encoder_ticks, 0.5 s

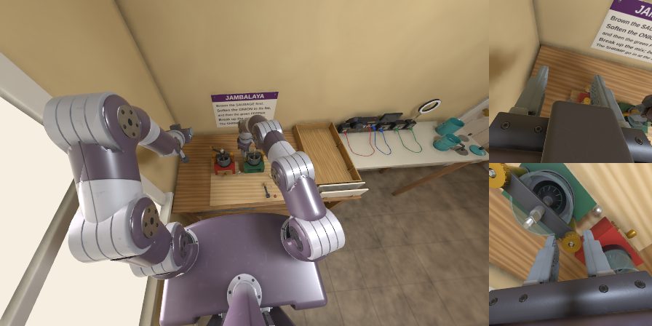R joints -13 71 16 48 0 45 -41, 576 -69 1040, 0 0 -100, -82 58 0, 35. L joints 3 7 33 116 0 -32 0, 536 216 1297, 82 5 -57, 6 -100 0, 60. Torso joints 981. Base. Camera 12 -6 1842, 52 -5 -85, -10 -100 0
1898,2856,2228,2593,2044,2562,1579,35,2085,2132,2427,3363,2048,1689,2047,60,981,0,0,2048

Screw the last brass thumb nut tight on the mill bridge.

1898,2856,2228,2593,2045,2562,864,34,2085,2132,2427,3363,2048,1689,2047,60,981,0,0,2048
